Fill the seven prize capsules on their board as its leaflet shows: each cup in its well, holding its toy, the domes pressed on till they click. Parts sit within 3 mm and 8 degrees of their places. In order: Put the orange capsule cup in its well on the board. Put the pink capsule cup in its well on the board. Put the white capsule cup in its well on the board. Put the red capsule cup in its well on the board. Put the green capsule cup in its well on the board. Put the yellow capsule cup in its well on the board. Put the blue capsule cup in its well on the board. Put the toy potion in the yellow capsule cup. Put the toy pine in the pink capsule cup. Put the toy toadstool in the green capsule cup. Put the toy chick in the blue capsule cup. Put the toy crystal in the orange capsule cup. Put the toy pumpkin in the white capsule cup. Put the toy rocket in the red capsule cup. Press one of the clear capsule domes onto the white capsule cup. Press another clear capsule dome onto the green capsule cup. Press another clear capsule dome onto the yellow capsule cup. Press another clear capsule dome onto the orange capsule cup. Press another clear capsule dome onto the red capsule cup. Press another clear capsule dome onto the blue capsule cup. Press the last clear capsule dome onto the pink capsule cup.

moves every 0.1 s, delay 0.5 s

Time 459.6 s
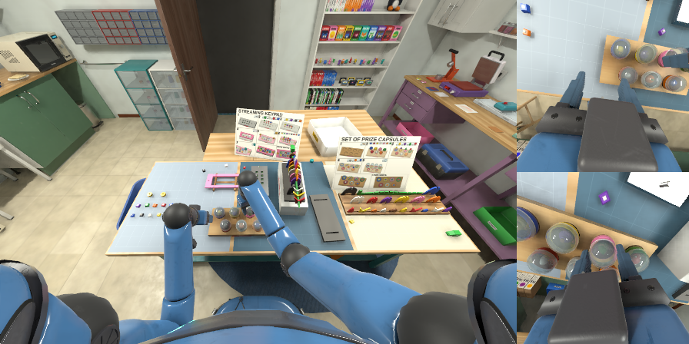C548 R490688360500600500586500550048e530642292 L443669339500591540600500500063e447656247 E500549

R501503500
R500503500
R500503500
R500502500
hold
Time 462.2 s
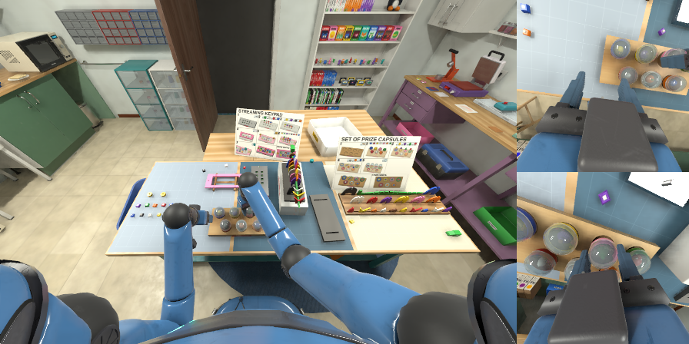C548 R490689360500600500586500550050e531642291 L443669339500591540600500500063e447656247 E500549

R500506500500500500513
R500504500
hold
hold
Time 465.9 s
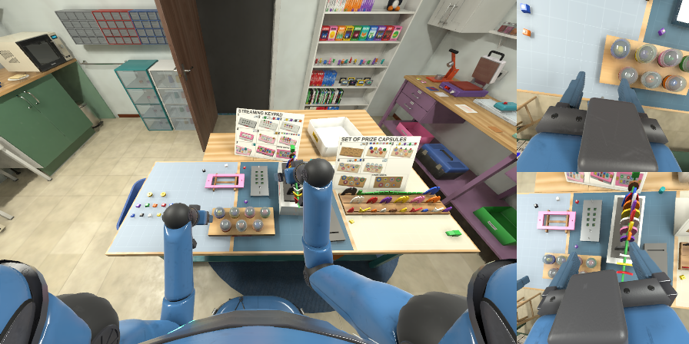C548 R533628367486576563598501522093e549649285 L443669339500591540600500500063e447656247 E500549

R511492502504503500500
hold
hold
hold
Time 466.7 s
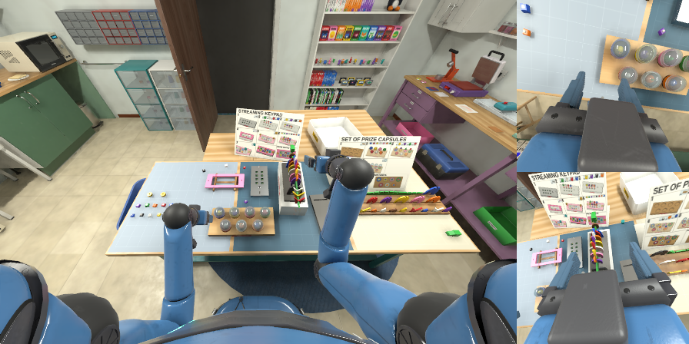C548 R557612371499559581600500501093e556648287 L443669339500591540600500500063e447656247 E500549

hold
hold
hold
hold
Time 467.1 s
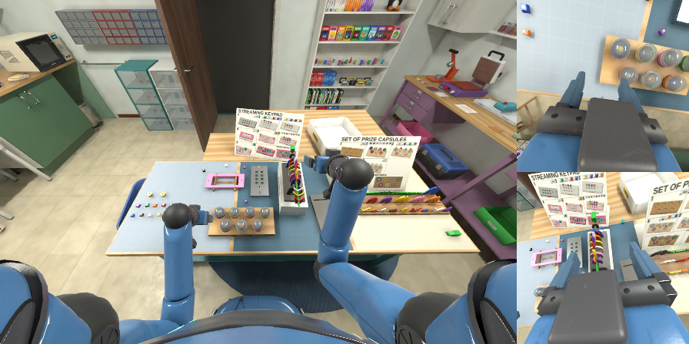C548 R557612371499559581600500501093e556648287 L443669339500591540600500500063e447656247 E500549

hold
hold
hold
hold
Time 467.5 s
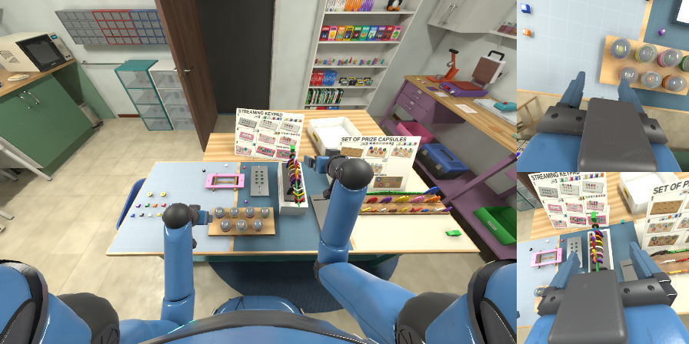C548 R557612371499559581600500501093e556648287 L443669339500591540600500500063e447656247 E500549

done
